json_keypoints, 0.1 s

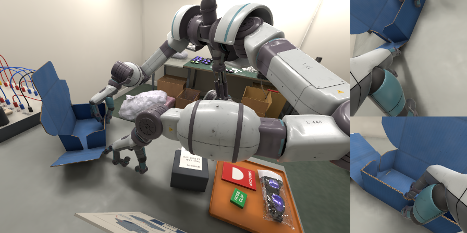R 607 -38 47, 2 27 -96, 100 -2 1, 0, tips 25 48 153, 33 66 155, 6 63 153. L 579 270 16, 5 16 -99, -61 79 10, 72, tips 24 -23 134, 37 -177 120, 8 -54 93. Base. Camera 668 677 491, -46 -72 -51, -87 49 9
{"right": {"points": [604.9, -70.4, 162.5, 596.9, -38.0, 46.8, 616.9, -38.4, 47.1], "thumb": [24.5, 48.1, 153.1], "index": [32.6, 66.3, 154.7], "middle": [6.1, 63.4, 152.6]}, "left": {"points": [573.1, 250.7, 134.3, 550.8, 306.4, 20.6, 607.0, 234.3, 11.4], "thumb": [23.8, -23.4, 134.0], "index": [36.8, -177.1, 119.8], "middle": [8.4, -54.2, 92.8]}, "base": [0.0, 0.0, 0.000]}

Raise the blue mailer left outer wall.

{"right": {"points": [605.9, -70.3, 154.7, 596.9, -38.1, 39.0, 616.9, -38.4, 39.1], "thumb": [24.1, 77.0, 140.8], "index": [28.4, 46.4, 145.4], "middle": [6.8, 56.1, 149.7]}, "left": {"points": [574.9, 251.0, 137.3, 552.6, 306.0, 22.9, 610.0, 231.8, 14.8], "thumb": [24.1, -23.0, 133.8], "index": [34.5, -181.5, 114.3], "middle": [8.3, -54.2, 92.7]}, "base": [0.0, -0.1, 0.000]}
